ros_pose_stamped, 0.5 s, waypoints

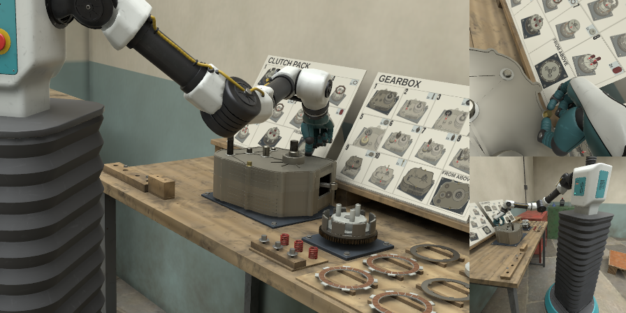R 502 -542 114, -1 -1 -100, 100 1 -1, 5, tips 17 32 107, 18 62 108, 7 44 74, -10 40 66, -22 40 58. Base. Camera -1283 -744 534, 95 21 -23, 22 -97 3
pose: {position: {x: 0.5020, y: -0.5425, z: 0.1137}, orientation: {x: -0.703, y: -0.711, z: 0.006, w: 0.000}}
gripper: {position: 0.0054}
thumb: {thumb_x: 0.0173, thumb_y: 0.0324, thumb_z: 0.1065}
index: {index_x: 0.0179, index_y: 0.0620, index_z: 0.1076}
middle: {middle_x: 0.0067, middle_y: 0.0436, middle_z: 0.0735}
ring: {ring_x: -0.0099, ring_y: 0.0402, ring_z: 0.0655}
little: {little_x: -0.0219, little_y: 0.0398, little_z: 0.0578}
base: {forward: 0.0000, left: 0.0000, turn_left: 0.000}

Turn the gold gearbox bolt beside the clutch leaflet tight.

pose: {position: {x: 0.5037, y: -0.5425, z: 0.1143}, orientation: {x: -0.602, y: -0.798, z: 0.002, w: -0.001}}
thumb: {thumb_x: 0.0167, thumb_y: 0.0318, thumb_z: 0.1064}
index: {index_x: 0.0179, index_y: 0.0622, index_z: 0.1080}
middle: {middle_x: 0.0067, middle_y: 0.0434, middle_z: 0.0732}
ring: {ring_x: -0.0099, ring_y: 0.0402, ring_z: 0.0660}
little: {little_x: -0.0211, little_y: 0.0393, little_z: 0.0595}
base: {forward: -0.0002, left: 0.0004, turn_left: -0.001}
